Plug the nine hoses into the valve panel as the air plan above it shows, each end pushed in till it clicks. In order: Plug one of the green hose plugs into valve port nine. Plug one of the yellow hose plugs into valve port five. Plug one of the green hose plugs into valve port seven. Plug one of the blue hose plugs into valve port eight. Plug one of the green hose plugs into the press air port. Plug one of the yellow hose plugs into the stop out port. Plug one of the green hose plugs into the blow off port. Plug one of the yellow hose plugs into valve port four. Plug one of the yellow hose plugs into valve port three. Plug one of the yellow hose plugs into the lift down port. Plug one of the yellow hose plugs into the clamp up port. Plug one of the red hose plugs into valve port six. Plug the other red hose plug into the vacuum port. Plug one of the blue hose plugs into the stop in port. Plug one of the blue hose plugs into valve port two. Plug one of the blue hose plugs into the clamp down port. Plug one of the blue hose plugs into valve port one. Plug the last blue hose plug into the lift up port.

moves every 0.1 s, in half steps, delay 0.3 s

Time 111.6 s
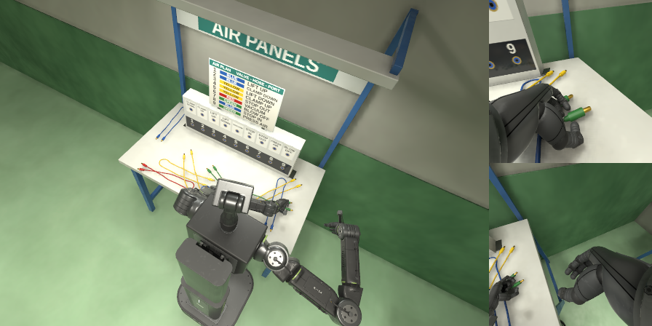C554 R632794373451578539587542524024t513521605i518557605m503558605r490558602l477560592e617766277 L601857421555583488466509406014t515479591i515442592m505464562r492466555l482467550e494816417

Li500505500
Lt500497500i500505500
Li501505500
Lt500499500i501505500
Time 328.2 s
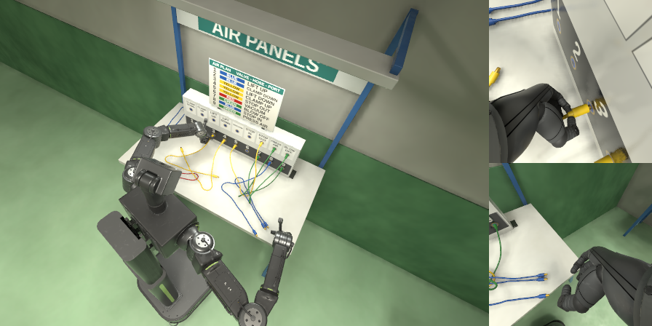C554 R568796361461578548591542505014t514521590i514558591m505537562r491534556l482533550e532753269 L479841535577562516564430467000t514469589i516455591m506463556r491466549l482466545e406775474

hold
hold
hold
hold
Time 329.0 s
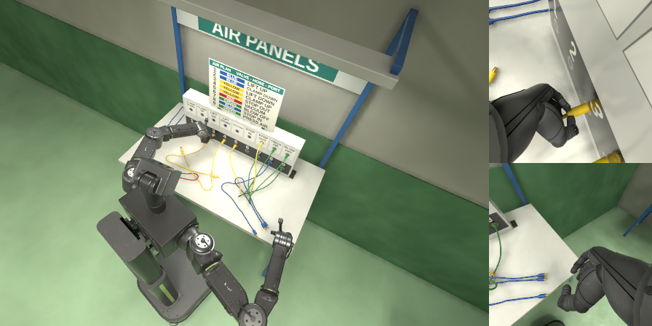C554 R568796361461578548591542505014t514521590i514558591m505537562r491534556l482533550e532753269 L480841536576562517564430467000t514467589i516454591m506463553r492464548l482465543e408775474

L472478496t500512501i499488500r500500503l500501504
L463476484502502501500t500507501m499500505r500500502l500500503
L450476463t500502500i500498500
L442478440i500501500r500500502l500500501
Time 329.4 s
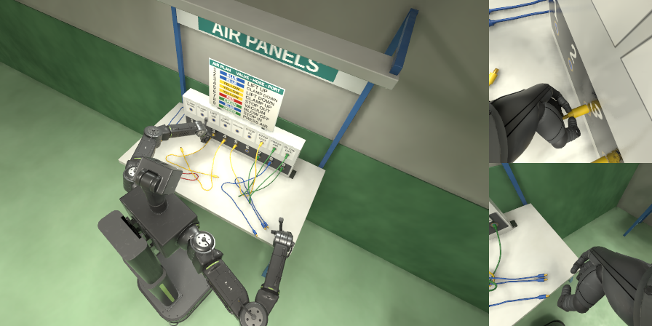C554 R568796361461578548591542505014t514521590i514558591m505537562r491534556l482533550e532752269 L479840536577562517563430467005t514473590i515447591m506463558r492466552l482467547e405774475

L439478420501506503500
L443474409504514505500e412474485
L457466409509528512500e426472484
L472458415514542517500e443470487
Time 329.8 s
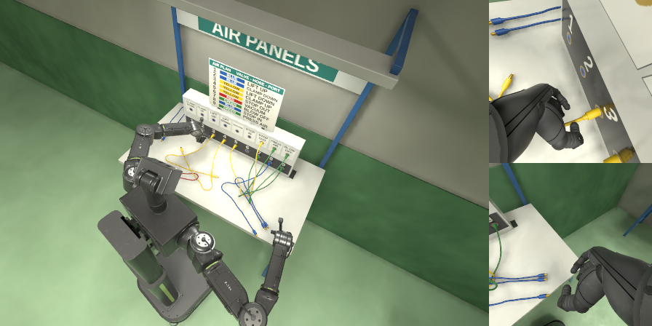C554 R568796361461578548591542505014t514521590i514558591m505537562r491534556l482533550e532752269 L472836531576562517564431466015t514479590i514441591m505463563r492466554l482467550e394771474

L488460420520552522500
L501466420523560524500
L511480419528564523500
L516494418529564521500
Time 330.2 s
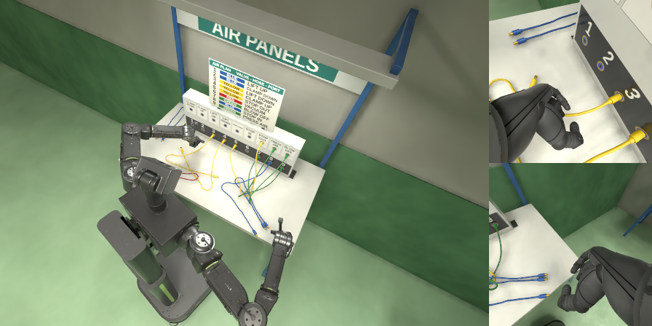C554 R568796361461578548591542505014t514521590i514558591m505537562r491534556l482533550e532752269 L464831516575566511562437454014t514479590i514442591m505463563r492466555l482467550e380767472

L522510416534564517500
L528522417534564512500
L534536416536564509500
L539546419536564506500
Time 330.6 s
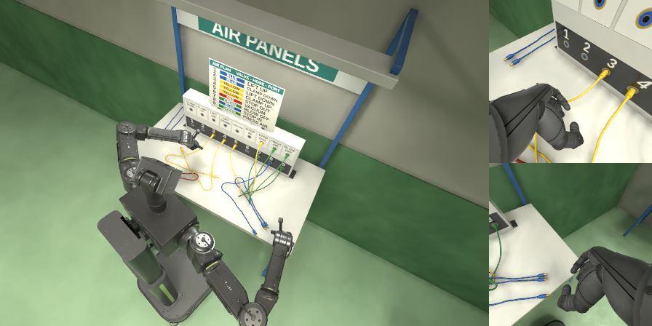C554 R568796361461578548591542505014t514521590i514558591m505537562r491534556l482533550e532752269 L465827503566575496548454426014t514479590i514442591m505463563r492466555l482467550e376765470

L542556421535564503500e531530506
L546564427535562499500e536534506
L548566435532558495500
L545564445527550492500
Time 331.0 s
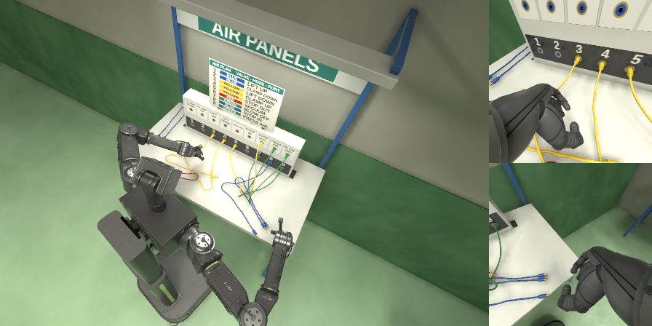C554 R568796361461578548591542505014t514521590i514558591m505537562r491534556l482533550e532752269 L470833489558581490519475405014t514479590i514442591m505463563r492466555l482467550e378768471

L537552459520540493500
L525538473515528494500
L513522485
hold
